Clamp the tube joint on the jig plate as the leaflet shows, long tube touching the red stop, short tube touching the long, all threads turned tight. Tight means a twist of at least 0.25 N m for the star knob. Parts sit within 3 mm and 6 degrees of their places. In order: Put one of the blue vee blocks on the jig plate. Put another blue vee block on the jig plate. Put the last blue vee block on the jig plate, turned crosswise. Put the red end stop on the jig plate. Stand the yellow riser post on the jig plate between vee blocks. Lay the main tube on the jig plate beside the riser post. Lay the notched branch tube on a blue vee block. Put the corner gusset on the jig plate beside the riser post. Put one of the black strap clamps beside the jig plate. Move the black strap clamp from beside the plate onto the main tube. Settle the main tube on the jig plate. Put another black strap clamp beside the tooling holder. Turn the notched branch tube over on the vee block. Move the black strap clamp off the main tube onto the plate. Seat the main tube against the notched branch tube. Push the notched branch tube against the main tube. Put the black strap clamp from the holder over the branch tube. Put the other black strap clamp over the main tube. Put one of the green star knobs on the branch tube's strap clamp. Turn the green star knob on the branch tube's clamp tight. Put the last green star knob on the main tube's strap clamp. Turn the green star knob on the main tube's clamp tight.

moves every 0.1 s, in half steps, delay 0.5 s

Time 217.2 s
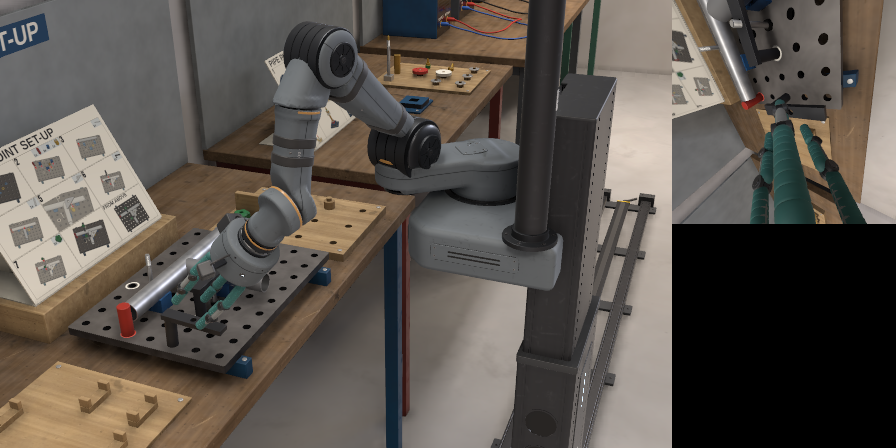C527 R432698565439574528579558520054e491589561

hold
hold
hold
R493512504503500501500
R484522508
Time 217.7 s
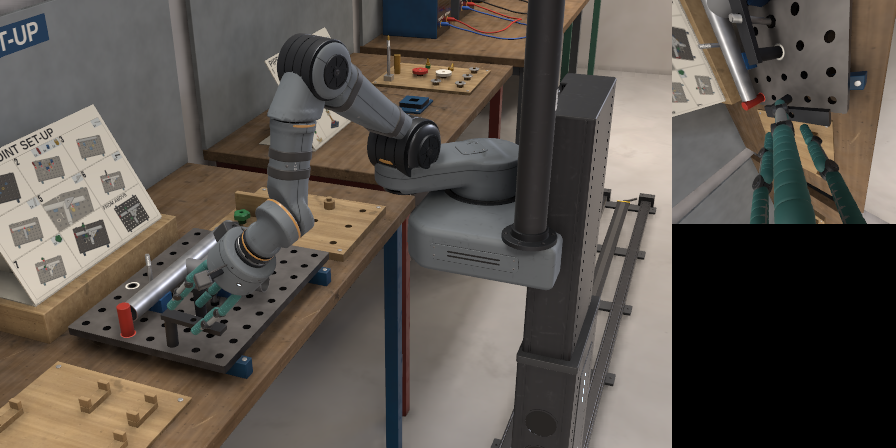C527 R431700566438573528578559520054e490590561

R475532513502498499500
R471536513
R473532514
R478524509
R483518506
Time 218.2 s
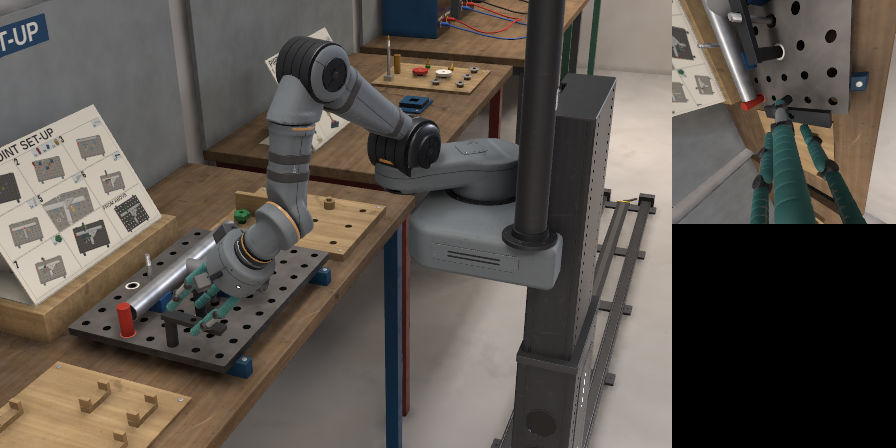C527 R429702567438573529578559521054e488593560

R489514506
hold
hold
hold
R500500500500500500472
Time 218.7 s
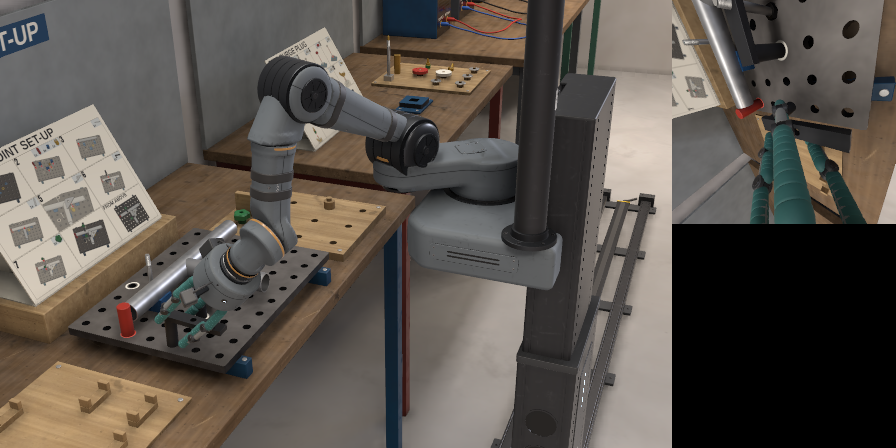C527 R423710570438573529578558522054e481600561

hold
hold
hold
hold
hold
